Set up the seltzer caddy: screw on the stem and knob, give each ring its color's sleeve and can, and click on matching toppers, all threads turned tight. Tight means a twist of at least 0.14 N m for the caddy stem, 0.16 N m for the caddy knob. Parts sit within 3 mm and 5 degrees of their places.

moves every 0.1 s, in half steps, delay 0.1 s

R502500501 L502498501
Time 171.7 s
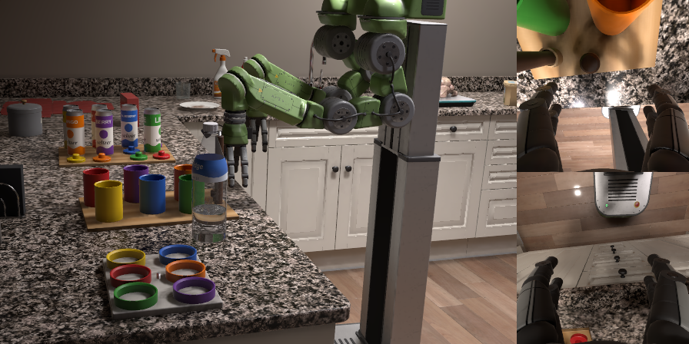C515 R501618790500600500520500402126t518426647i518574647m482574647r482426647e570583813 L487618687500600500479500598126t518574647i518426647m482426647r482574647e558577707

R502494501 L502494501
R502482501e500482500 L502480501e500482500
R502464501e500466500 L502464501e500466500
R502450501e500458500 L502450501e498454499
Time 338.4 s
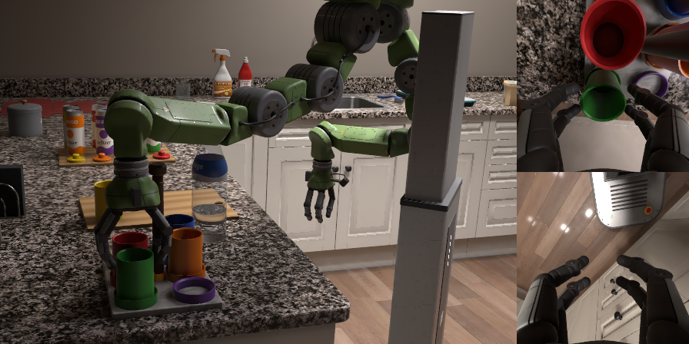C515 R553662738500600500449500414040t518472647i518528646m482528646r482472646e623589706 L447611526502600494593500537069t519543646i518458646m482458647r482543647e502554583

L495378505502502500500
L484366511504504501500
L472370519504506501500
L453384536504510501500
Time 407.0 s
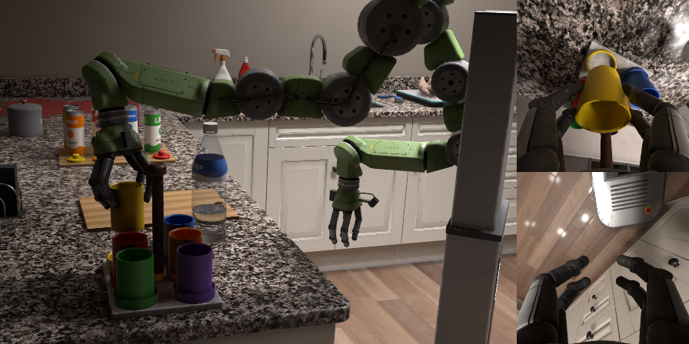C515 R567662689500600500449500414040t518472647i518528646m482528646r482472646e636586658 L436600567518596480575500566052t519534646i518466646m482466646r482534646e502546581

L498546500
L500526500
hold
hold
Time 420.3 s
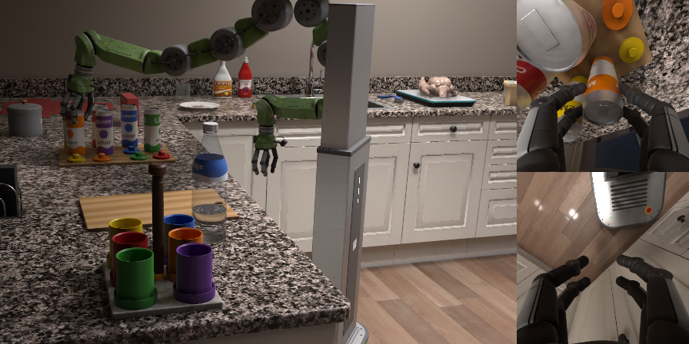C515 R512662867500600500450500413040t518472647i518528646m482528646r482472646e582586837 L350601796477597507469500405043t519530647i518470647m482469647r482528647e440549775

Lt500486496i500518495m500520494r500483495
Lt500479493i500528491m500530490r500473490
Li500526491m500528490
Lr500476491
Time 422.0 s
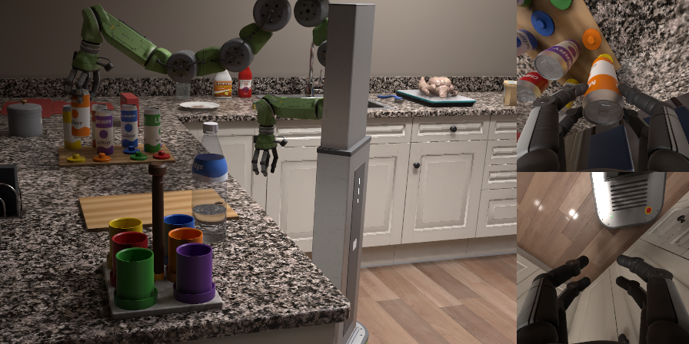C515 R512662867500600500450500413040t518472647i518528646m482528646r482472646e582586837 L361580774476597508469500405040t519528646i518472646m482472646r482526646e445553764

L545494399498496500500e524520452
L543492399498496500500
L545494399498494498500
Re498504502 L545494401500492498500e534492456
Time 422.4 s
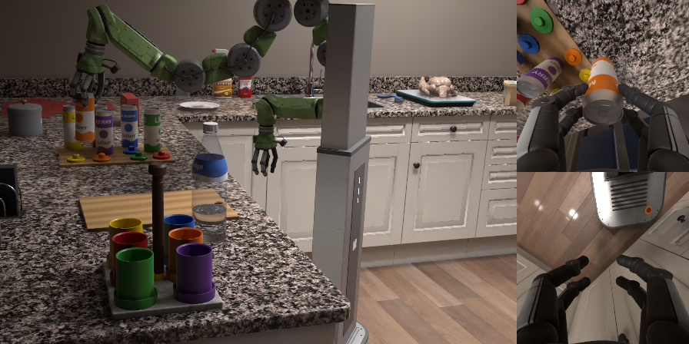C515 R512662867500600500450500413040t518472647i518528646m482528646r482472646e582586837 L370580753476597507471500404040t519528646i518472646m482472646r482526646e451558754

Re498504502 L545496401500492498500e537484459
Re500502502 L547496399498494498500e537482461
L545496401498494500500e527490461
Re500500502 L541500402498492500500e525490460
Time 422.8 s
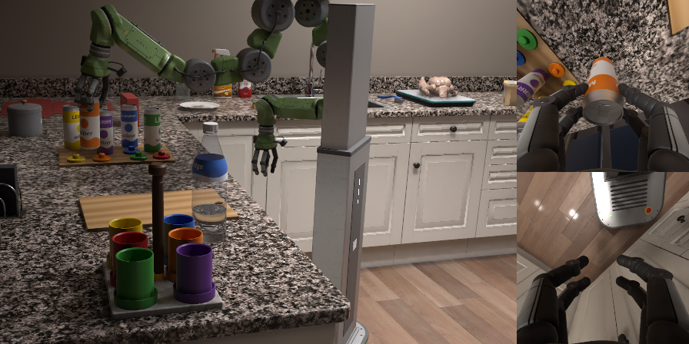C515 R512662867500600500450500413040t518472647i518528646m482528646r482472646e582586837 L380579729477597506477500403040t519528646i518472646m482472646r482526646e460556743

L538502404500492500500e520492461
L537504408500490498500
L529506426498490500500
L523508450498490500500
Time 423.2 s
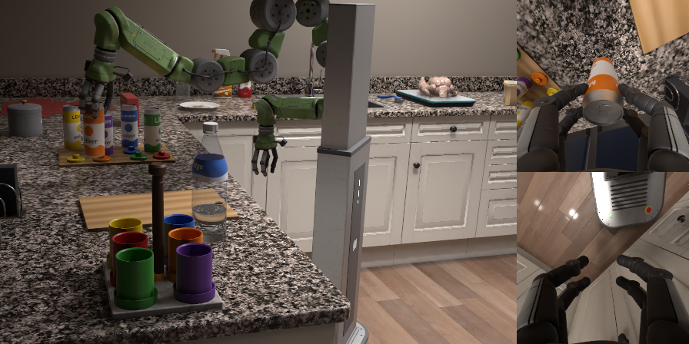C515 R512662867500600500450500413040t518472647i518528646m482528646r482472646e582586837 L387581709477597505483501401040t519528646i518473646m482472646r482526646e464555736

L515504477
L507498495
hold
hold
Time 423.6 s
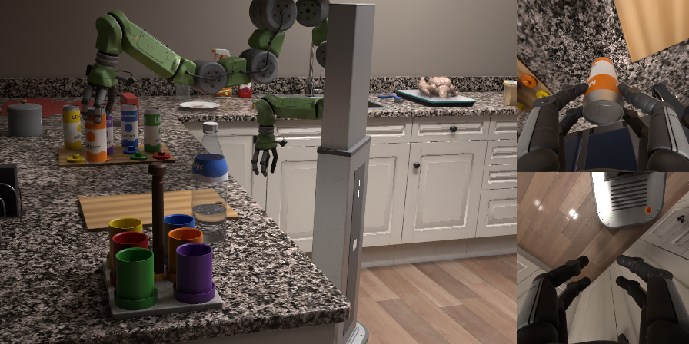C515 R512662867500600500450500413040t518472647i518528646m482528646r482472646e582586837 L389582704477597503486500401040t519528646i518472646m482472646r482526646e464556734

hold
hold
B498502500
Lt499481494i501525492m501526491r501477492 B492507499
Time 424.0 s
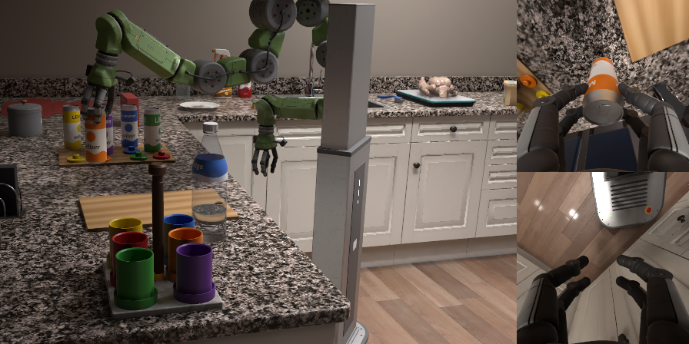C515 R512662867500600500450500413040t518472647i518528646m482528646r482472646e582586837 L389582704477597503486500401040t519528646i518472646m482472646r482526646e464556734

Li501525492m501526491r501477492 B483514499
Li501525492m501526491r501477492 B473521498
Li501525492m501526491r501477492 B465528498
Li501525492m501526491r501477492 B458534497
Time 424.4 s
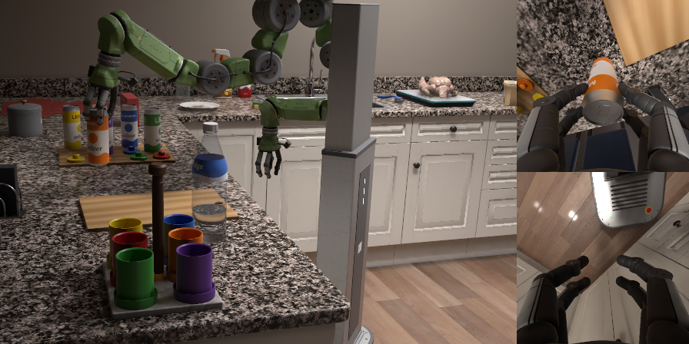C515 R517663859500600500450500413040t518472647i518528646m482528646r482472646e586586830 L393582697477597503486499401040t519528646i518473646m482472646r482526646e468556728

Li501525492m501526491r501477492 B453538497
Li501525492m501526491r501477492 B449541497
Li501525492m501526491r501477492 B448543497
Li501525491m501526491r501477492 B448543497
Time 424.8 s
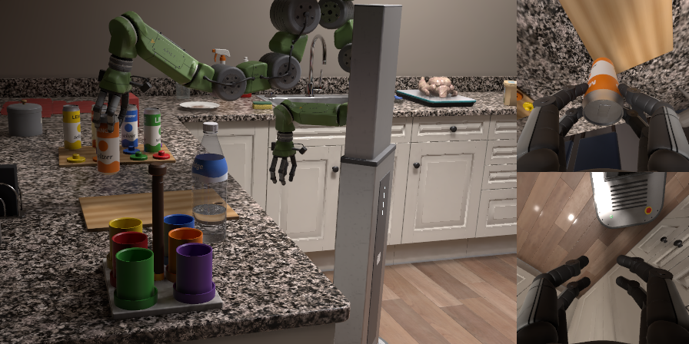C515 R530662835500600500449500414040t518472647i518528646m482528646r482472646e598586807 L405582674477597503485500401040t519528646i518473646m482472646r482526646e479556706

L501496504i501525491m501526491r501477492 B449542497
Li501525491m501526491r501477492 B451539497
Li501525491m501526491r501477492 B456535497
Li502525491m501526491r502477492 B463530497
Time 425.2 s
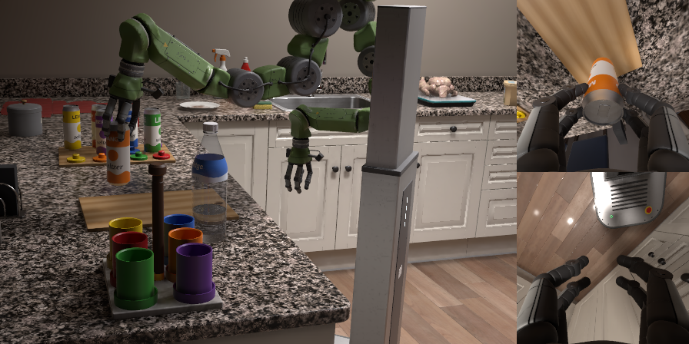C515 R543662811500600501448500414040t518472647i518528646m482528646r482472646e611586783 L416583651477597504484500401040t519528646i518473646m482472646r482526646e491556683

Li502525491m502526491r502477492 B470525498
Li502525491m502526491r502477492 B478518499
Li502525491m502526491r502477492 B487510499
Li502525491m502526491r502477492
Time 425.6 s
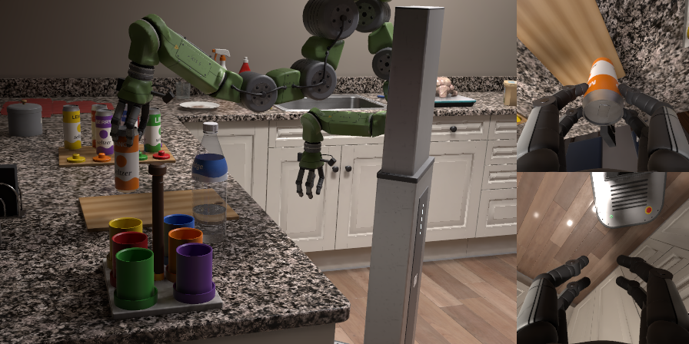C515 R551662797500600501448501415040t518472647i518528646m482528646r482472646e620586765 L424582637477597504484500401040t519528646i518473646m482472646r482526646e499556667

Li502525491m502526491r502477492
Li502525491m502526491r502477492
Li502525491m502526491r502477492
Li502525491m502526491r502477492
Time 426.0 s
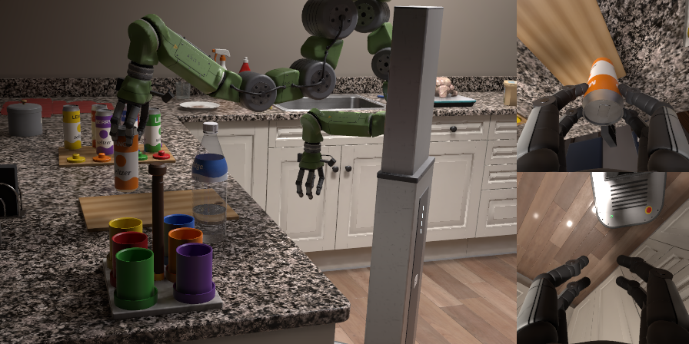C515 R550663799500600500448500415040t518472647i518528646m482528646r482472646e619586766 L423582640477597503483500401040t519528646i518473646m482472646r482526646e499556667

Li502525491m502526491r502477492
Li502525491m502526490r502477492
Li502525491m502526490r502477492
Li502525491m502526491r502477492
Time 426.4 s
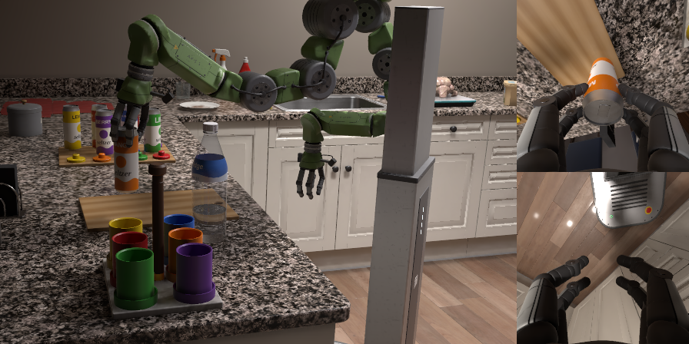C515 R551662798500600501448500415040t518472647i518528646m482528646r482472646e620586766 L423582638477597504484500401040t519528646i518473646m482472646r482526646e499556667

Li502525491m502526491r502477492
L504494503i502525491m502526491r502477492
L504472499i502525491m502526491r502477492
L505444495i502525491m502526491r502477492
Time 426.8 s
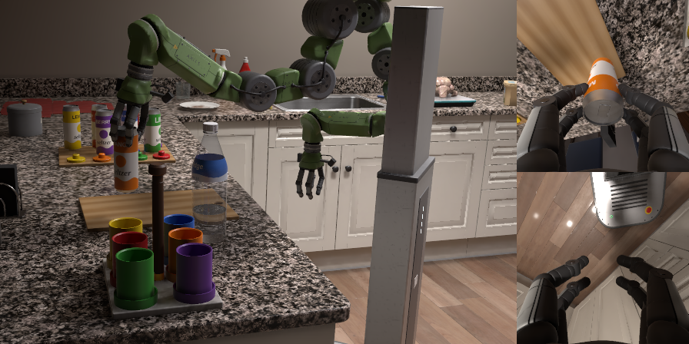C515 R551662798500600500448500415040t518472647i518528646m482528646r482472646e620586766 L423582639477597504484500401040t519528646i518473646m482472646r482526646e499556667

Re502500500 L508414489i502525491m502526491r502477492e497426493
Re502500500 L513398482500502500500i502525491m502526491r502477492e502402490
Re502500500 L523398461i502525491m502526491r502477492e507400481
Re502500500 L531414439500498500500i502525491m502526491r502477492e513410472
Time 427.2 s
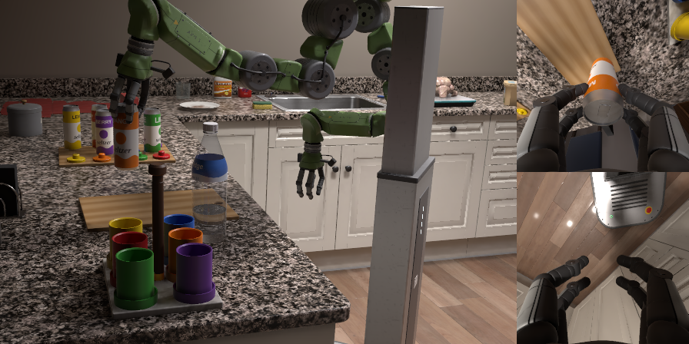C515 R551662798500600500448500415040t518472647i518528646m482528646r482472646e620586766 L424565635477597504483500402040t519528646i518473646m482472646r482526646e499543665

Re500502500 L537438419500494500500i502525491m502526491r502477492e516426466
L539454407500490502500i502525491m502526491r502477492e511446459
Re498498502 L542462402500490500500i502525491m502526491r502477492e510460453
L544462402500490500500i502525491m502526490r502477492e507468450
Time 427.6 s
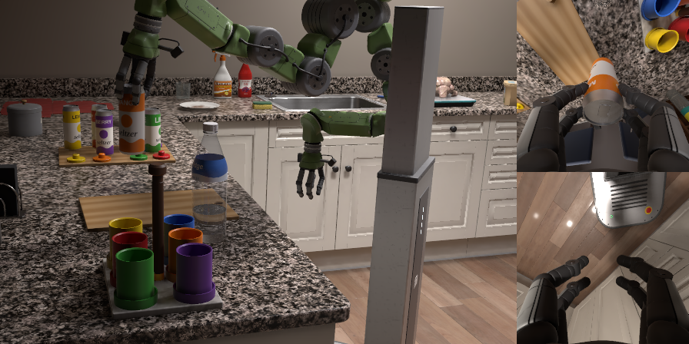C515 R551662798500600500448500415040t518472647i518528646m482528646r482472646e620586766 L431553618477597503488500401040t519528646i518473646m482472646r482526646e501527658

Re500502500 L549466405498490500500i502525491m502526491r502477492e513470451
L555470410498490502500i502525491m502526491r502477492
L566482414498490502500i502525491m502526491r502477492
L575492420498490500500i502525491m502526491r502477492
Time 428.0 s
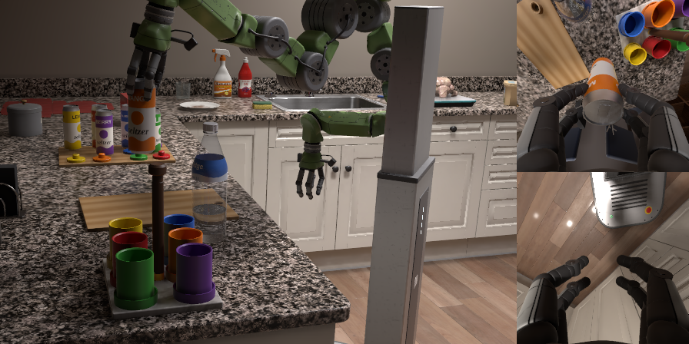C515 R551662798500600500448500415040t518472647i518528646m482528646r482472646e620586766 L443547595476597501495500400040t519528646i518473646m482472646r482526646e505520645

L580504425498488500500i502525491m502526491r502477492
L582514427500488500500i502525491m502526491r502477492
L582524429500490500500i502525491m502526491r502477492
L576530428498492500500i502525491m502526491r502477492
